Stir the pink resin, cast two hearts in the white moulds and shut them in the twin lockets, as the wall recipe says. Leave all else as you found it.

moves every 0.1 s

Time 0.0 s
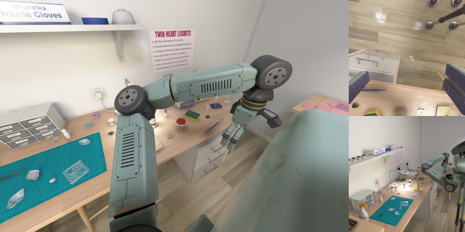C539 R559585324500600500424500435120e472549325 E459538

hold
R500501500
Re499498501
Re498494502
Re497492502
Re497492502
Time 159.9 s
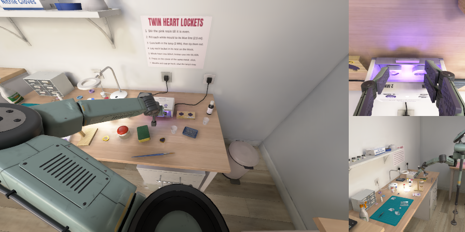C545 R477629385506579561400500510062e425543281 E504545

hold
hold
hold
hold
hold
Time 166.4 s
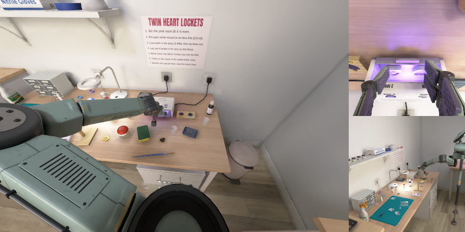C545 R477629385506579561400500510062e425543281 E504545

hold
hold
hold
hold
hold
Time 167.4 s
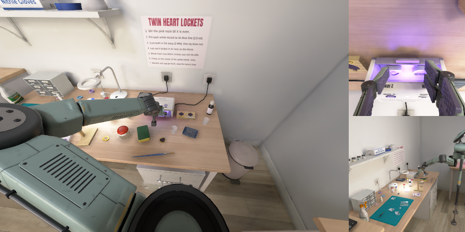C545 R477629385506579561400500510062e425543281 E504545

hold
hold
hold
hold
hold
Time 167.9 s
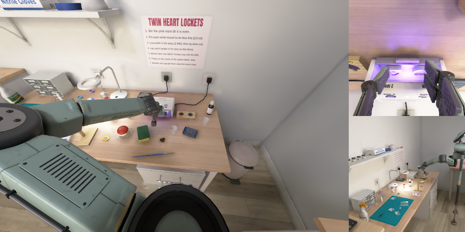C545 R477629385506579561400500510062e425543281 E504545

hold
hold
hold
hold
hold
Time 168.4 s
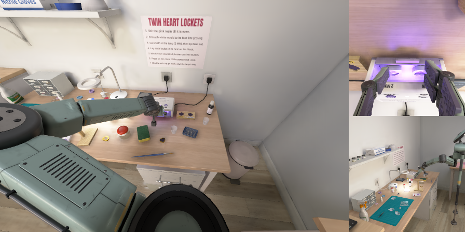C545 R477629385506579561400500510062e425543281 E504545

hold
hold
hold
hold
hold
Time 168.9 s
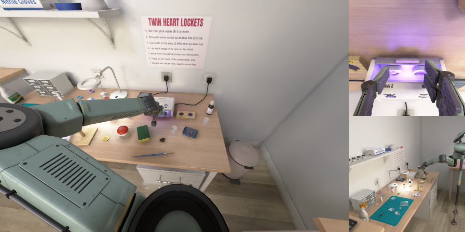C545 R477629385506579561400500510062e425543281 E504545

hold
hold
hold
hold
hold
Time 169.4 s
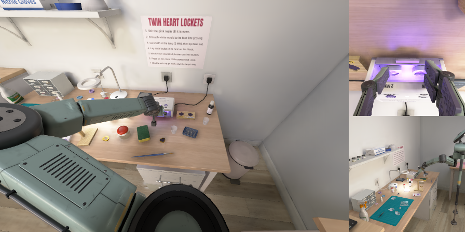C545 R477629385506579561400500510062e425543281 E504545

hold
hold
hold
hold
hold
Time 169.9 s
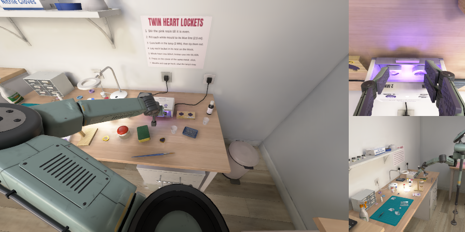C545 R477629385506579561400500510062e425543281 E504545

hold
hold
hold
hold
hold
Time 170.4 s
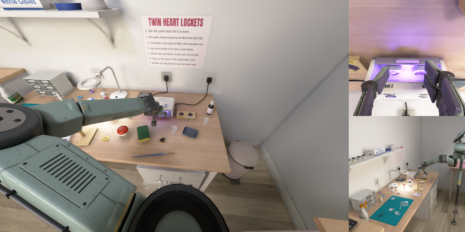C545 R477629385506579561400500510062e425543281 E504545

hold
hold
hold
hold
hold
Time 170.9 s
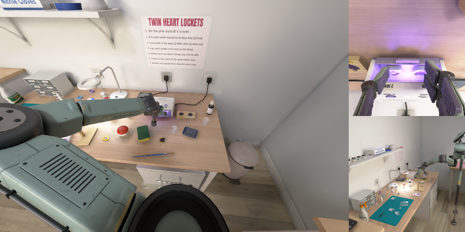C545 R477629385506579561400500510062e425543281 E504545

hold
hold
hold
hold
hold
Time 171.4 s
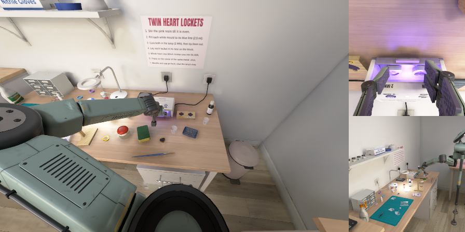C545 R477629385506579561400500510062e425543281 E504545

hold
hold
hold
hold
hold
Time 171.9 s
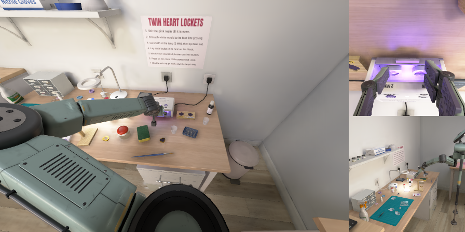C545 R477629385506579561400500510062e425543281 E504545

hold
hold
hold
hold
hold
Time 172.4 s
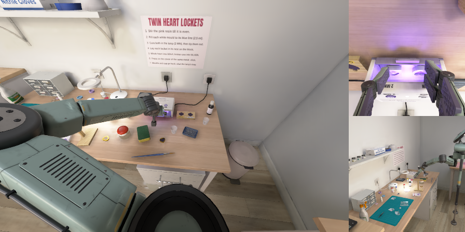C545 R477629385506579561400500510062e425543281 E504545

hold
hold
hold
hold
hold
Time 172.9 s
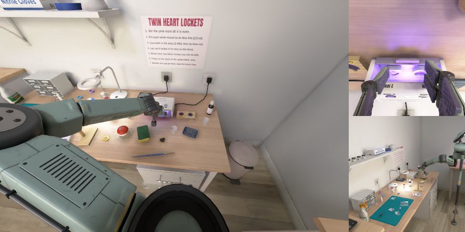C545 R477629385506579561400500510062e425543281 E504545

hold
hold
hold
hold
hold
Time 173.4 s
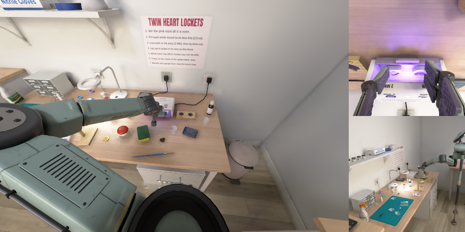C545 R477629385506579561400500510062e425543281 E504545

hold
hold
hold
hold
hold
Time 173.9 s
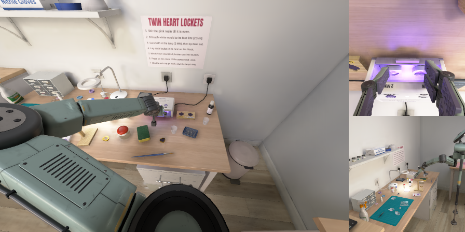C545 R477629385506579561400500510062e425543281 E504545

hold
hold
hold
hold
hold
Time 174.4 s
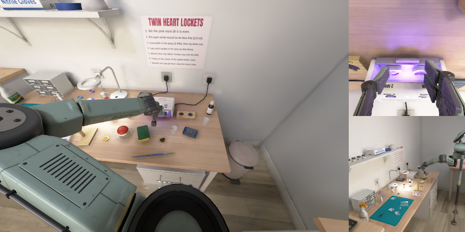C545 R477629385506579561400500510062e425543281 E504545

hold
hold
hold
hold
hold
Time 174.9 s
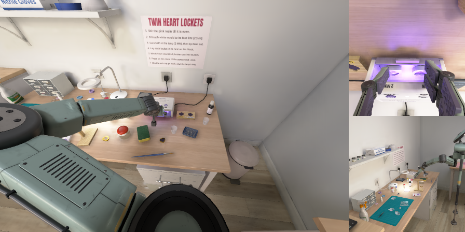C545 R477629385506579561400500510062e425543281 E504545

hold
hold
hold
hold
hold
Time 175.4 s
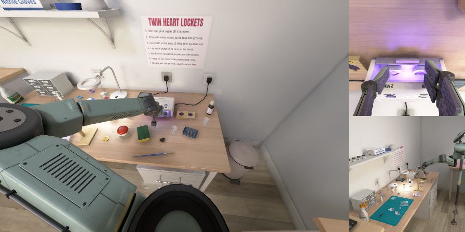C545 R477629385506579561400500510062e425543281 E504545

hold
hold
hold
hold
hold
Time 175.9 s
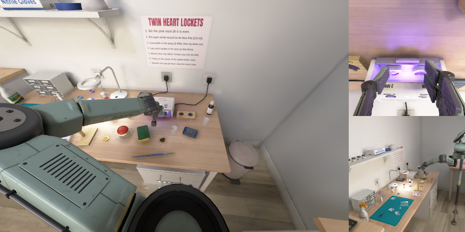C545 R477629385506579561400500510062e425543281 E504545

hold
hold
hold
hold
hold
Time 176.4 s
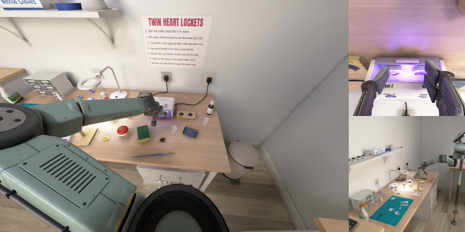C545 R477629385506579561400500510062e425543281 E504545

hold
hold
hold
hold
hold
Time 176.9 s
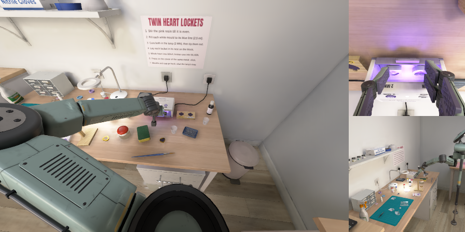C545 R477629385506579561400500510062e425543281 E504545

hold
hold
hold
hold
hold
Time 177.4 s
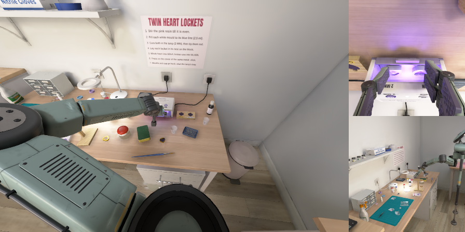C545 R477629385506579561400500510062e425543281 E504545

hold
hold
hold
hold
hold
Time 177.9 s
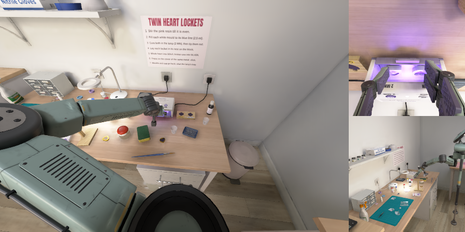C545 R477629385506579561400500510062e425543281 E504545

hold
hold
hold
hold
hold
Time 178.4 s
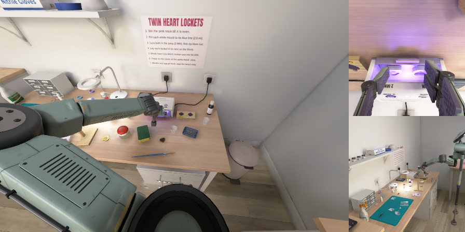C545 R477629385506579561400500510062e425543281 E504545

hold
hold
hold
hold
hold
